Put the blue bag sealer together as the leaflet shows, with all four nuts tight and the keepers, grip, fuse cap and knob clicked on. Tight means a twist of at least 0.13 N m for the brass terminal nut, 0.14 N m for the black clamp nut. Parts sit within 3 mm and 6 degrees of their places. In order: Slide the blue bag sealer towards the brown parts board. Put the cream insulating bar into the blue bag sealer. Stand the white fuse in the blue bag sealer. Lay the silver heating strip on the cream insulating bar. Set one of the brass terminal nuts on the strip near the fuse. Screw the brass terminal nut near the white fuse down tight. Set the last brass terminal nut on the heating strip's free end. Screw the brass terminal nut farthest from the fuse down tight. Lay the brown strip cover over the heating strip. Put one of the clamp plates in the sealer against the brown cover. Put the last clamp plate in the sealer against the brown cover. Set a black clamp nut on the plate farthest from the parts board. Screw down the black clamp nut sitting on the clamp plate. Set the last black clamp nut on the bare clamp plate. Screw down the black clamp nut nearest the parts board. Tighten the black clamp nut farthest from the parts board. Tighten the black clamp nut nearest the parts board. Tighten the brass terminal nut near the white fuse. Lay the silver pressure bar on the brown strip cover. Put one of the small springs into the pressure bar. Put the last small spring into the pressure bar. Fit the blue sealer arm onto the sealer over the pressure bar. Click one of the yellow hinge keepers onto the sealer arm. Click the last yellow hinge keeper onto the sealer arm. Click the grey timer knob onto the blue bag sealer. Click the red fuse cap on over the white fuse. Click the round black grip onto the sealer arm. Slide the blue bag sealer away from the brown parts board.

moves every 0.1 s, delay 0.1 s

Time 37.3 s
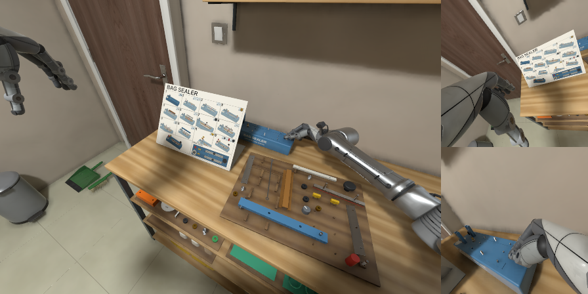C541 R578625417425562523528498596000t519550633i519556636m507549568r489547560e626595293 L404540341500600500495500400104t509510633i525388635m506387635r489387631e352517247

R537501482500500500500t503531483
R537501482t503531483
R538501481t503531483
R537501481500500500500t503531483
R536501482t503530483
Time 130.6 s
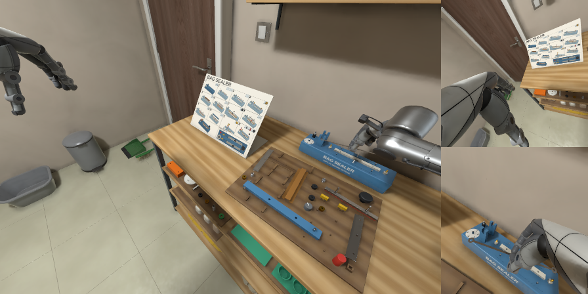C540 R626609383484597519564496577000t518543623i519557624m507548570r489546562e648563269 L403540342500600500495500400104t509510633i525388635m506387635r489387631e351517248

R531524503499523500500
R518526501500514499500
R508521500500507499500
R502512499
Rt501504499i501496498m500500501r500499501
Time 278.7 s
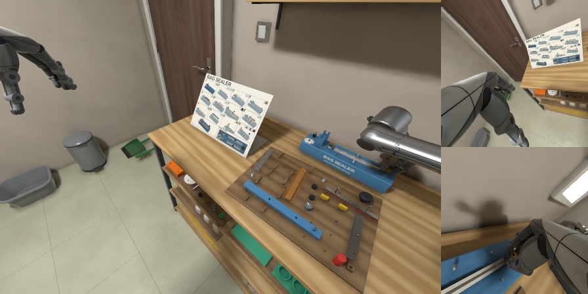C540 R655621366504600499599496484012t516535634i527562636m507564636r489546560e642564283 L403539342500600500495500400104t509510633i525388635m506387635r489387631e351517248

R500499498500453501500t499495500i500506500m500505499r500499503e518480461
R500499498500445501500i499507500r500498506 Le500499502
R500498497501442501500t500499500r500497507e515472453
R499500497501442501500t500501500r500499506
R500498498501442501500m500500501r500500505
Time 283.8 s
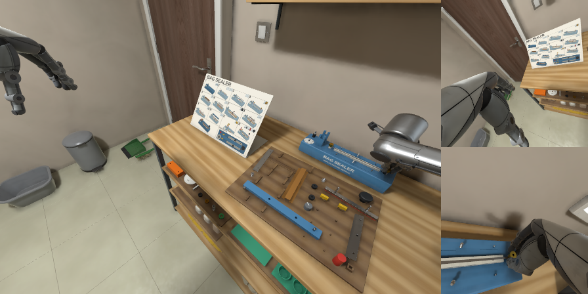C540 R655622366503600500600497497008t516536634i525562635m506560635r489546560e643563280 L403540342500600500495500400104t509510633i525388635m506387635r489387631e351517249

R499498500499516499500t499510497
Rt499509498i499495498m500495498
Rt499509497
Rt499508497i499496498m500496498
Rt499504499i500498499m500498499
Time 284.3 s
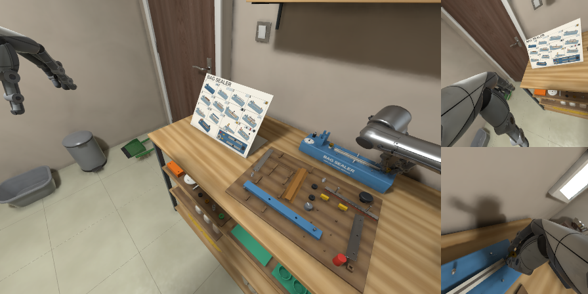C540 R655622366503600499597497475008t516537634i526562635m506561635r489546560e641565284 L403539342500600500495500400104t509510633i525388635m506387635r489387631e351517248

R499498500500499500500t500499500i500500501m500501500
R499498500500497500500i500501500
R500498500500495500500t500499500m500501500
R500499500500484500500t500499500i500501500
R500499499500470500500t500498500i500502500m500502500e513487476
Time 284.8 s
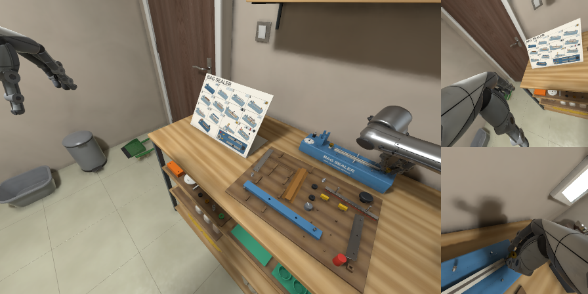C540 R655621366503600499598497481012t516535634i526563635m506563635r489546560e641565283 L403539342500600500495500400104t509510633i525388635m506387635r489387631e351517248

R500499498501457500500t499497500i500504500m500503499
R500499498501448500500i500503500m500503499
R500500497501442500500t500499500i500502500m500503500r500500501
R500499498501441501500i500502500r500498505
R500498498501442501500r500497507e508472464
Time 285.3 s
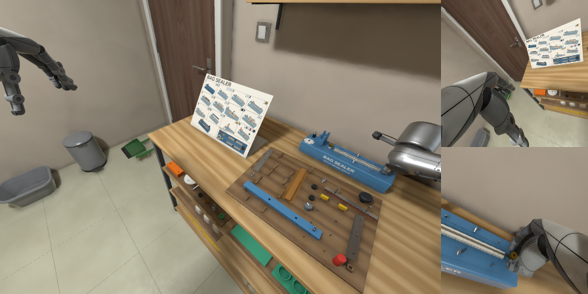C540 R655622366504600501578496562019t516533634i526567635m506568635r489546561e650556265 L403540342500600500495500400104t509510633i525388635m506387635r489387631e351517248

R500498498501443501500m501501500r500498507
R501498498501449501500r500499505e500476490
R502498499502459502500r500500503
R502497500501466502500r500500502
R501497499501468501500
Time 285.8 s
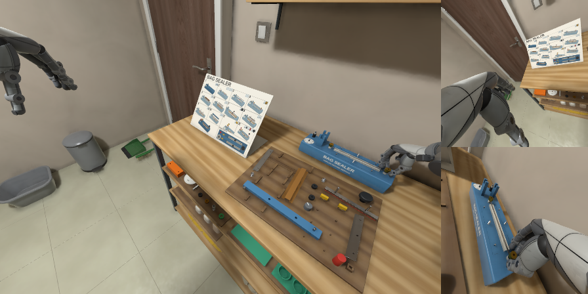C540 R655622366501600503501497600022t516532634i526572636m507569635r489543570e651544255 L403540342500600500495500400104t509510633i525388635m506387635r489387631e350517248

R498497499500465500500i500495499e499518513
R496497499500463500500e499535515
R498498498500461501500e496538523
R500499498499459501500i500499500
R500499500499458500500i500501500
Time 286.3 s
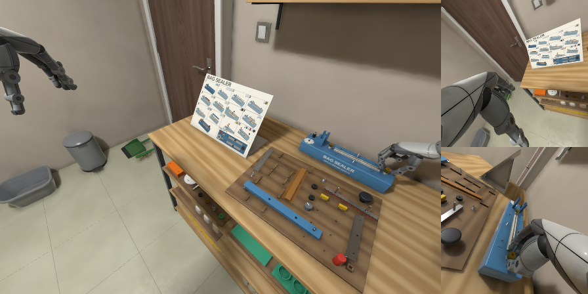C540 R655622366498600504441496581020t516532634i526568635m507569635r489543571e651553262 L403539342500600500495500400104t509510633i525388635m506387635r489387631e351517249

R499500500499471500500
hold
R499498497499498500500
hold
hold
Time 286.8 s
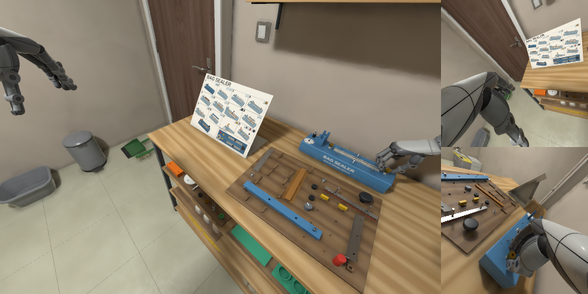C540 R655622366497600503418496557020t516532634i526569635m507569635r489543571e646561274 L403540342500600500495500400104t509510633i525388635m506387635r489387631e351517248

R500500500m500499500
Rt500503500i500496500m500496500
Rm500496500
Rt500503500i500496500m500496500
Rt500498500i500496500m500496500
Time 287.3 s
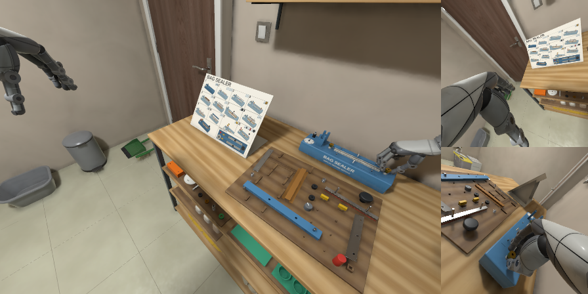C540 R655622366497600503418496557015t516534634i526565635m507565635r489543571e646561274 L403540342500600500495500400104t509510633i525388635m506387635r489387631e351517248

Ri500496500m500495500
Ri500497500m500495500
Rt500502500i499499500m500500499
Rt501506499i499498499m500499499r500500499
Rt501510498i499496498m499497498r500500497
R499499498500501500500t500507499
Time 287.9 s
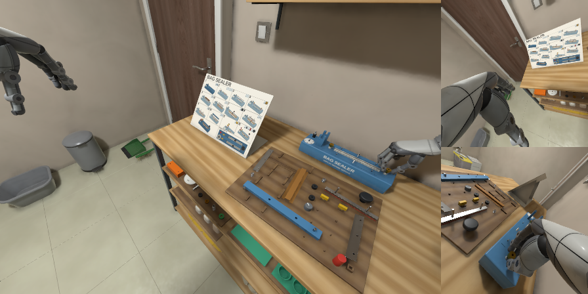C540 R655622366497600503418496557011t516535634i525563635m507562635r489543570e646561274 L403540342500600500495500400104t509510633i525388635m506387635r489387631e351517248

R499499498500515500500t500506499i499495499r500500497
R499499498500531500500t500506498r500500497
R499498497500539500500t500508498r500500497
R499499497500540500500t500508498i499494498r500501497e508470469
R499499498501539500500t500509497i499493497m500496498r500501497
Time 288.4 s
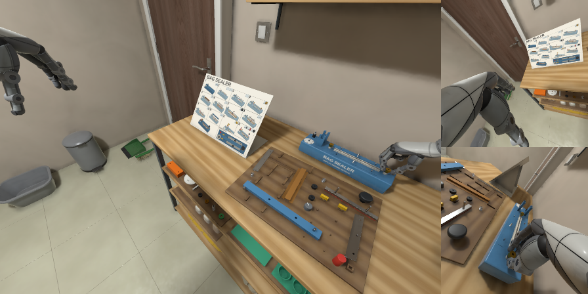C540 R655622366498600502449497586009t516536634i526562636m506561634r489543565e651552261 L403540342500600500495500400104t509510633i525388635m506387635r489387631e351517248

R499499499501537499500t500508497r500501497
R498499499501535500500t499508498
R497499499502534500500t499508498m500496499r500501498
R497499499501536500500t499508498e501503495
R497499499501542499500t499508497r500502499
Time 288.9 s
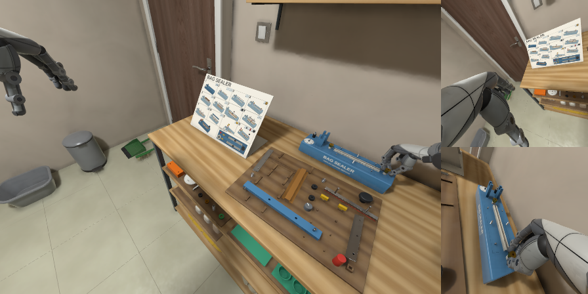C540 R655622365501600503511497599008t516537634i526562635m506560635r489545561e652546254 L403540342500600500495500400104t509510633i525388635m506387635r489387631e351517248

R498499500501548499500t499508497i498494498
R498499500501554499500t499508498e497522524
R498499501501558499500t499508498
R498499501500560499500t499508498
R498499501499559499500t499509497e481529553
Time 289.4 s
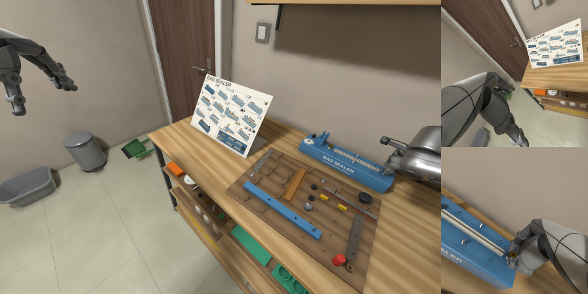C540 R655623366503600502580497559008t516536634i525562635m506560635r489547560e650555263 L403540342500600500495500400104t509510633i525388635m506387635r489387631e351517248

R498499501499555499500t499509497
R498498501499548499500t499509497
R498498500499531499500t499509497
Rt498509497
Rt498508498
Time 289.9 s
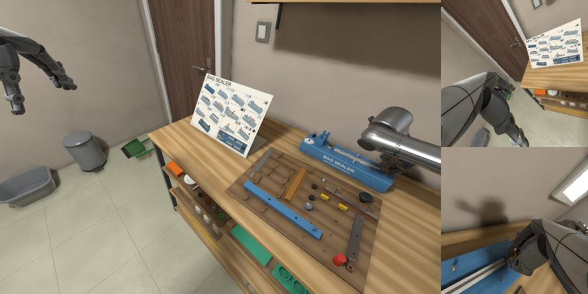C540 R655622365503600499597497477008t516536633i525561635m506560635r489547560e641565283 L403540342500600500495500400104t509510633i525388635m506387635r489387631e351517248

Rt498508498
Rt498506498i499496498m500496498
Rt499502499i500498499m500499499
R499498500500499500500t500499500i499500500m500501500
R499498500500497500500i500501500
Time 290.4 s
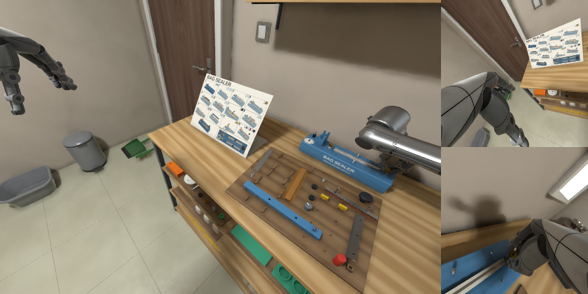C540 R655622366504600498597496475009t516536633i526562635m506561635r489547560e641566284 L403540342500600500495500400104t509510633i525388635m506387635r489387631e351517248

R499499500500493500500t500499500
R500499499500481500500t500499500i500501500m500501500
R500499499501468500500t500497500i500502500m500502500
R500499499501455500500i500503500m500503500e519478460
R500499498500446501500t500499500i500502500m500502499 Le500501503
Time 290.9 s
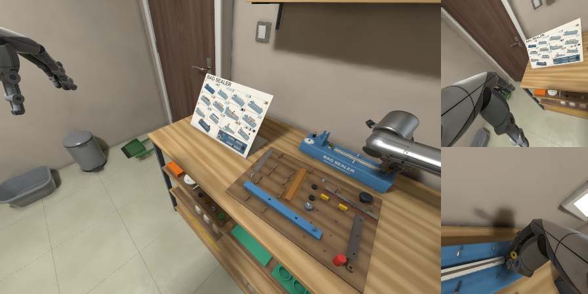C540 R655622366504600500599496509015t516533634i526565635m506565636r489547560e644563278 L403540342500600500495500400104t509510633i525388635m506387635r489387631e351517248

R500498497500442501500t500501500
R500498497501441501500t500501500i500502500m500503500r500498505
R500500497501441501500t500499500r500497507
R500498499502444502500i500502500r500497507
R501497499502452502500m501501500r500499505
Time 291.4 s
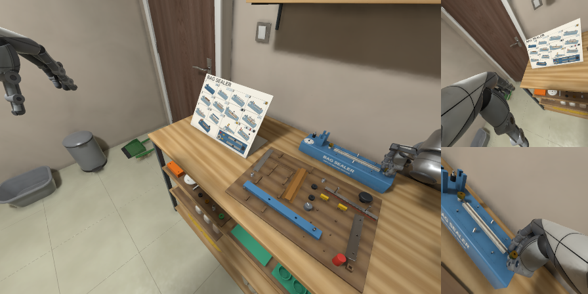C540 R654623366502600502534498594019t516533634i526568635m506568635r489544567e652548255 L403540342500600500495500400104t509510633i525388635m506387635r489387631e351517248

R502497499502461501500r500500504
R502498499501466501500t500500501r500500502
R502498499501467500500
R500498500500465500500e498517514
R498498500500463501500e498534518
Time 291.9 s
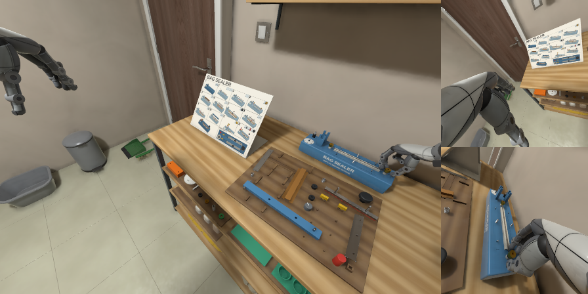C540 R656622366501600504476496597022t515532634i525571636m507569635r489543571e651545256 L403540342500600500495500400104t509510633i525388635m506387635r489387631e351517248

R497499498499461501500i501497500
R496499497499458501500i501496500
R498499499499460500500i501498500
R498499500499474501500i500500499
R499499499499490500500i500501500
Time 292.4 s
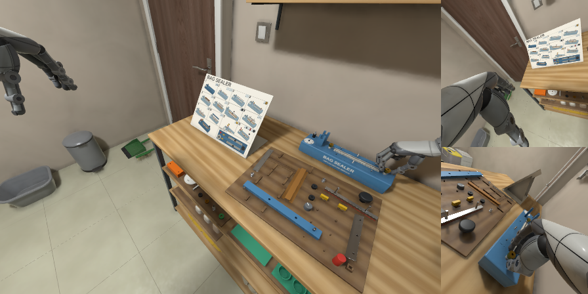C540 R655622366497600504420495560020t516532635i526568635m507569635r489543571e648560271 L403540342500600500495500400104t509510633i525388635m506387635r489387631e351517248

hold
Rr500500501
hold
Rt500501500i500499500
Rt501505500i500495500m500497500
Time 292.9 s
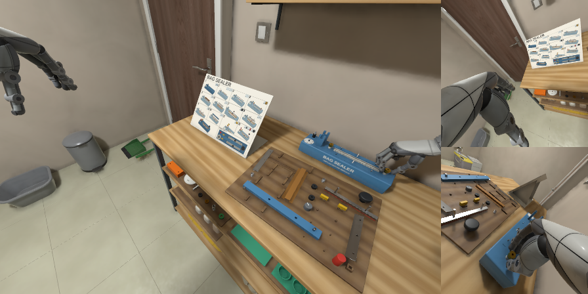C540 R655622366497600503418496557020t516532635i526569636m507569635r489543572e646561274 L403540342500600500495500400104t509510633i525388635m506387635r489387631e351517248

Rt501506500i500494500m500496500
Rt501506500i500494500m500495500
Rt500500499i500494499m500495500
Ri500499499m500495500
Rm500495500
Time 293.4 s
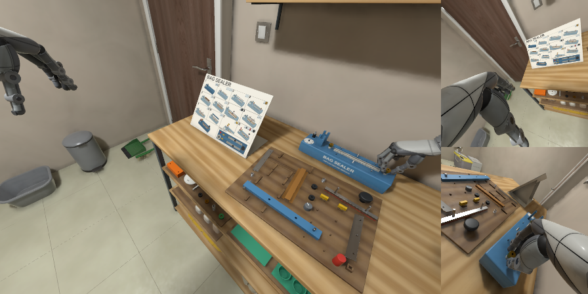C540 R655622366497600503418496557012t516534634i526563636m507562635r489543572e646561274 L403540342500600500495500400104t509510633i525388635m506387635r489387631e351517248

Rt500503500i499498500m499500500
Rt501508499i499495499m500499499r500500499
Rt501510497i499494498m500498498r500500497
Rt501507498
R499499499500511500500t500507498r500500497
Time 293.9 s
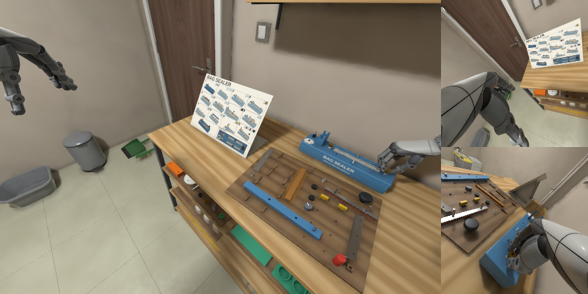C540 R655622366497600503418496557010t516536634i526563636m507561635r489543570e646561274 L403540342500600500495500400104t509510633i525388635m506387635r489387631e351517248

R499499498500527500500t500508498r500500497
R498498496500538500500t500509498i498494499r500500497
R498498497501540500500t500510497i498493498m500498499r500500497e510470467
R498499498501540500500t500511497m500497499r500501497
R499499498501538500500t500511497r500501497
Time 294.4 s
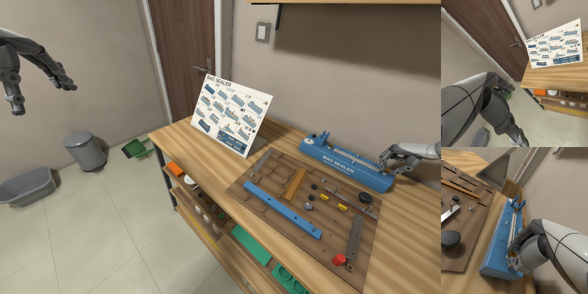C540 R655622365499600503458497591009t516537634i526562636m507561635r489544565e651553261 L403540342500600500495500400104t509510633i525388635m506387635r489387631e351517248

R499499499501536500500t500510497m499495498r500501497
R499500499501534500500t500510497
R498500499501535500500t500510497r500501498e501501495
R498500499501540499500t500510497 Le499505504
R499500500501546499500t500509497r500502499e499514510
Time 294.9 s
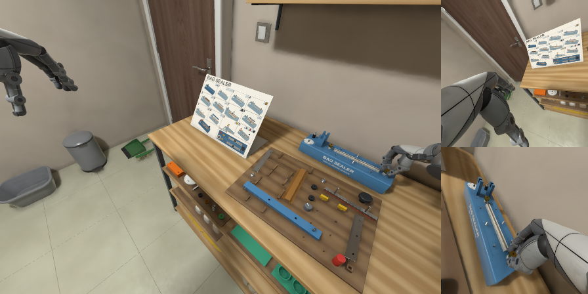C540 R655623365501600503522497598008t516537634i526562635m506562635r489545561e652547254 L403540342500600500495500400104t509510633i525388635m506387635r489387631e351517248

R499499500501552499500t500509497
R499499500500557499500t499509497
R499499500500560499500t499510497
R499499500499560499500t499510497
R499499500499557499500t499510497
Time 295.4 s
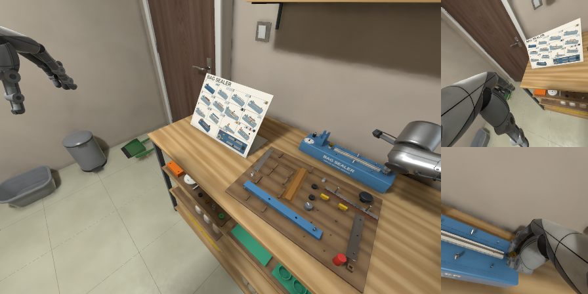C540 R655622365503600502596497526008t516537634i526561635m506561635r489547560e648560270 L403539342500600500495500400104t509510633i525388635m506387635r489387631e351517249

R499499500498551499500t499511496e476521550
R499498500498536500500t499511497
R499498499498517500500t499511497
R499499499499505499500t499510497
Rt498510497
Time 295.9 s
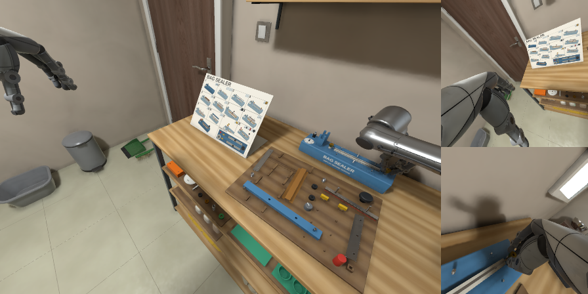C540 R655622365503600499597497474008t516537634i526561635m506561635r489547560e641566283 L403540342500600500495500400104t509510633i525388635m506387635r489387631e351517248

Rt498507498i499497499m500497499
Rt498507498
Rt498506498
Rt498504499i500497499m500498499
R500499499500499500500t499501500i500499500m500499500
R500499499500498500500t500499500i500501500m500500499
R500499499500496500500m500501500
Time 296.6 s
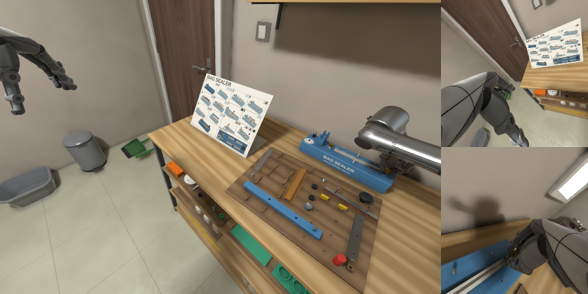C540 R655622365504600498597496475010t516536634i526562636m506562635r489547560e641566284 L403540342500600500495500400104t509510633i525388635m506387635r489387631e351517248

R499499499500492500500t500499500i500501500
R500499499500479501500t500499500i500501500m500501500
R500499499500465501500t499497500i500504500m500504500
R500499498501453500500t499496500m500505500
R500499497501445500500e519474452
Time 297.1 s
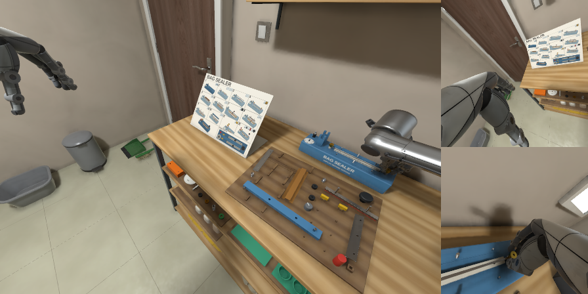C540 R655622365504600499600496504014t516534634i526565636m506565635r489547560e645563277 L403540342500600500495500400104t509510633i525388635m506387635r489387631e351517248

R500499497501441501500t500499500i500503500r500498505
R500498498501441501500r500497507
R500498498501442501500m501501500r500497507
R500498498501444502500r500499506e502473482
R502498499501453502500
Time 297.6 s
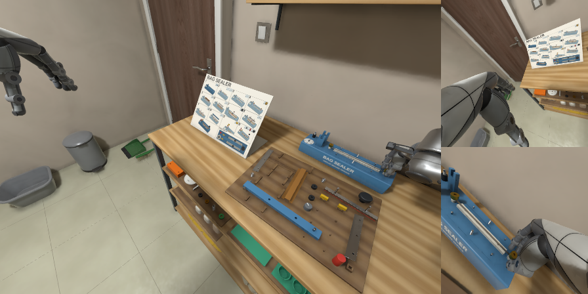C540 R654623365503600501549497587021t515532634i526569636m506569635r489544567e652550256 L403540342500600500495500400104t509510633i525388635m506387635r489387631e351517248

R503497500502463501500
R501498499502467501500i500498499r500500501
R500498499501467500500i500496499
R498497499500465500500i500494499e499522513
R496497498499462501500i500492498e499538519
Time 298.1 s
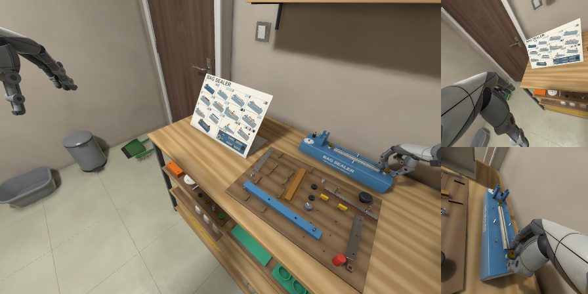C540 R656622365501600504481496598024t515532634i525574636m507569635r489544571e651544256 L403540342500600500495500400104t509510633i525388635m506387635r489387631e350517248

R496498497499460501500i501492498
R497499498499457501500
R498498499499462501500i501500500
R498500499499477501500i500502501
hold
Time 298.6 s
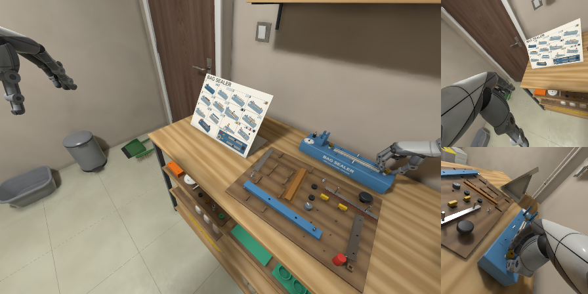C540 R655622366497600504422495563020t515532634i526567635m507569635r489544571e648560270 L403539342500600500495500400104t509510633i525388635m506387635r489387631e351517248

hold
hold
hold
Rt500501500i500498500m500499500
Rt501504500i500495500m500495500
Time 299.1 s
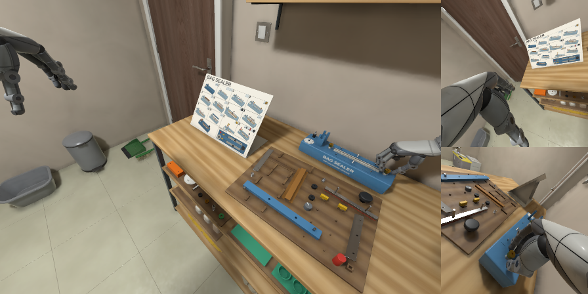C540 R655622365497600503418496558021t515532634i526569636m507569635r489544571e647561273 L403539342500600500495500400104t509510633i525388635m506387635r489387631e351517248

Rt501505500i500494500m500495500
Rt501504500i500494500m500495500
Rt501504500i500499499m500495500
Rt500499500m500495500
Rm500494500
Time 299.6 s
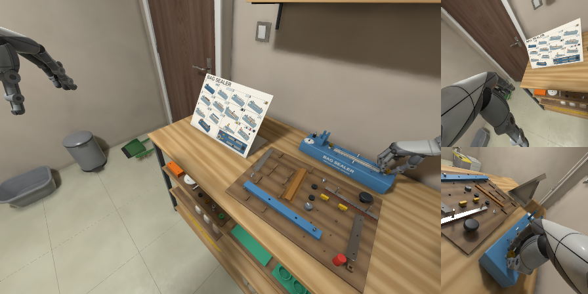C540 R655622365497600503418496558011t516536634i526564636m507563636r489544571e647561273 L403540342500600500495500400104t509510633i525388635m506387635r489387631e351517248

Rm500494500
Rt500504499m500499499
Rt501508498i499497499m499499498r500500498
R499498498500501500500t501509498i499496499m499498498r500500497
R499498498500513500500t500507498r500500497
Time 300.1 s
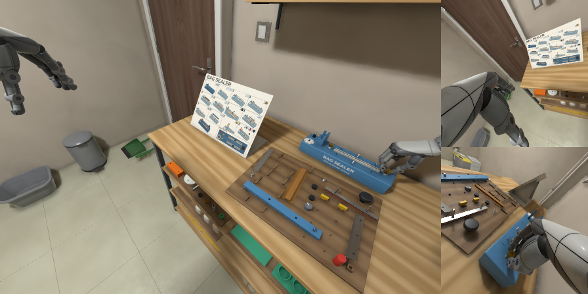C540 R655622365497600503418496558008t516537634i526565635m506558635r489544570e647561273 L403540342500600500495500400104t509510633i525388635m506387635r489387631e351517248

R499498498500530500500t500507498i499495499r500500497
R499498497500539500500t500508498r500500497e512476463
R498498498501540500500t500509498i499493498r500500497
R499499499501539500500t500510497m500498499r500501497e505471478
R499499500501538500500t500510497i497494498r500501497 Le499505505
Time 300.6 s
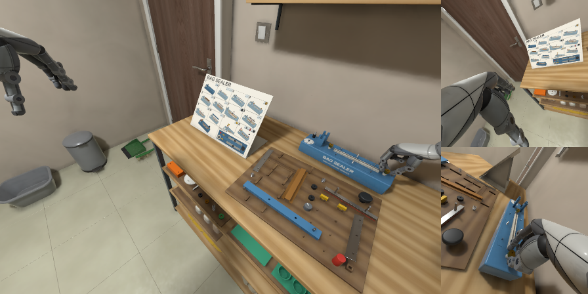C540 R655623365499600502455497589006t516538634i527565636m506557634r489544565e651553260 L403540342500600500495500400104t509510633i525388635m506387635r489387631e351516248

R499499501501536500500t500510497r500501497
R498500501501535500500t500509497i497493498e501495491
R497499500501536499500t500511496i498494498m500499499r500501498
R497499500501541499500t500512496i499495498
R498499501501547499500t500512497r500502499
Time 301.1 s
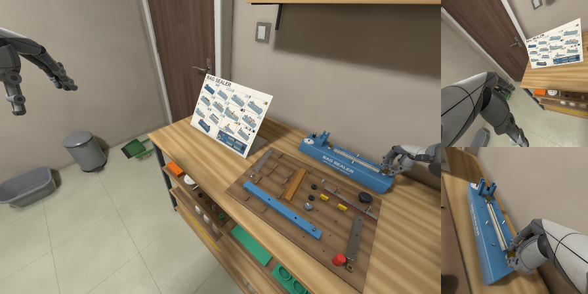C540 R655622365501600502518498598007t516537634i526564635m506556634r489545561e652547254 L403540342500600500495500400104t509510633i525388635m506387635r489387631e351517248

R498499502501553499500t500511497e495523525
R498499503501558499500t500512496m501500500
R499499503500560499500t500512496i499496499
R499499503499560499500t501513496m500498499
R499499503499556499500e477527555
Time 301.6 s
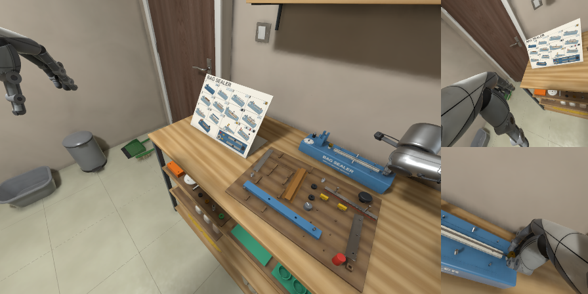C540 R655622365503600502591497542008t516535634i525562635m507556634r489547560e649558266 L403540342500600500495500400104t509510633i525388635m506387635r489387631e351517249

R499499503499550499500
R499498502498532499500
R499498501498514499500
Rt501512497i499495498m500496498
Rt501511497
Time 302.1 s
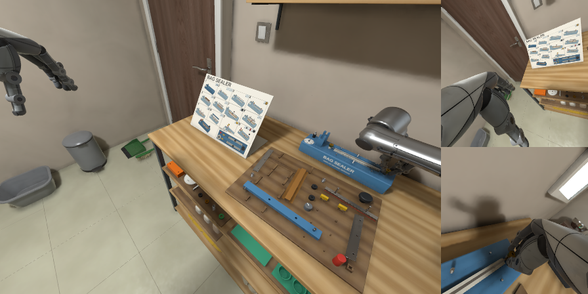C540 R655622365504600499597496474007t516537634i526564635m506557634r489547560e641567284 L403540342500600500495500400104t509510633i525388635m506387635r489387631e351517248

R500499501t501509497i499495498m500497498
R500499501500499501500t500504499i500498500m500499500
R500499501500498501500t500500499i500501500m500501500
R500499501500497500500t500499500
R500499501500494500500i500501500m500501500
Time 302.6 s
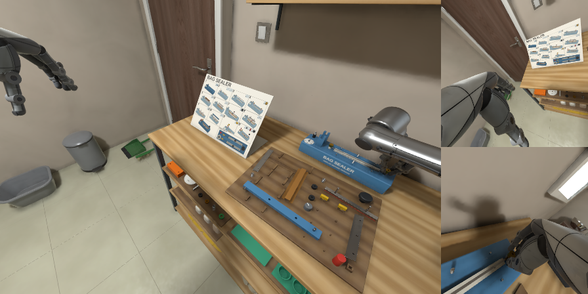C540 R655622365504600499597496475009t516536634i526564635m506558634r489547560e641567284 L403540342500600500495500400104t509510633i525388635m506387635r489387631e351517248

R500499500500483500500t500499500i500501500m500501500
R499499500500469500500t500498500i500503500m500502500
R499499499500455500500t499496500i500504500m500506500r500499502e518481464
R500499498500446501500m501510500r500497506
R500499497500442501500t500499500m501509500r500497507
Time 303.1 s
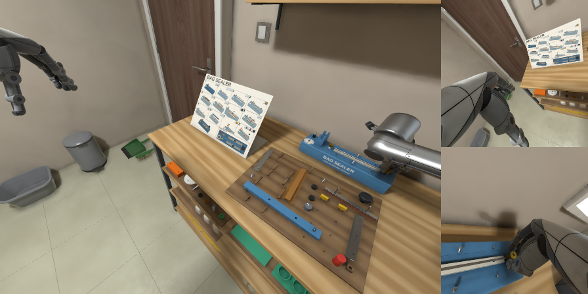C540 R655622365505600500599495516016t516533634i526568635m506563635r489547561e646562274 L403540342500600500495500400104t509510633i525388635m506387635r489387631e351516248

R500499497500442501500t500501500m501504500r500498507
R500498498501442501500m500500501r500499505e507470466
R500498498501443501500m500498500r500500503
R501498498501450501500
R503497499502460501500r500500501
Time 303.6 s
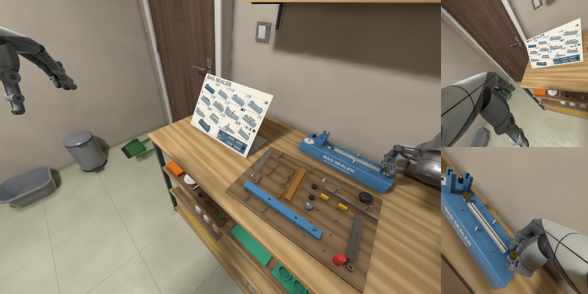C540 R654622365503600502536497593021t515532634i526569635m507570635r489543570e652548255 L403539342500600500495500400104t509510633i525388635m506387635r489387631e351517249

R503498499501466501500
R502498499500467501500
R500498500500466501500i500499500
R498498500500464501500e498527517
R496498499500463501500i501496499e496537521
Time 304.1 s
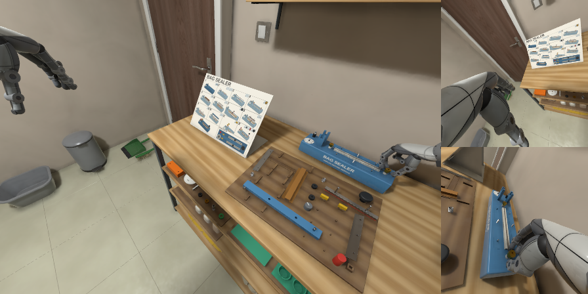C540 R656622365500600504472496596022t515532634i525572636m507569635r489543571e651546257 L403539342500600500495500400104t509510633i525388635m506387635r489387631e350517248

R498499497500460500500e492538532
R499500498499458500500
R499500499499471500500i500501500
R499500499499487500500
hold
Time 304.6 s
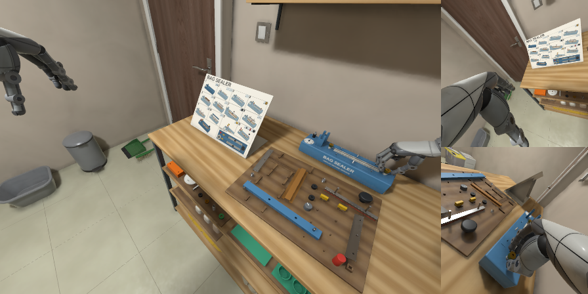C540 R655622365497600504420495559020t515532634i526569635m507569635r489543571e647561271 L403540342500600500495500400104t509510633i525388635m506387635r489387631e351517248

R499498498499500500500
Rt500502500m500499500
Rt501505500i500496500m500496500
Rt501505500m500496500
R500499499t501505500i500496500m500496500
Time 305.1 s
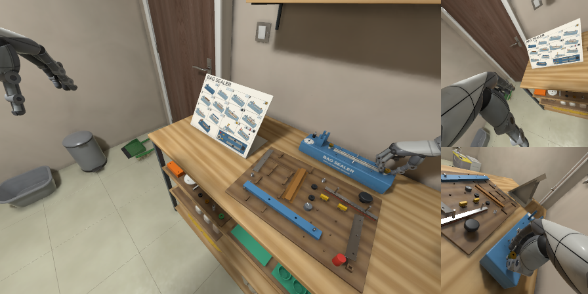C540 R655622365497600503418496558018t516534634i526568635m507568635r489543571e647562273 L403540342500600500495500400104t509510633i525388635m506387635r489387631e351517248

Rt500499499i500496500m500495500
Ri500496500
Rt500499500i500496500m500501500
Rt500499500i500495500
Rt500503499i499499499m500497499
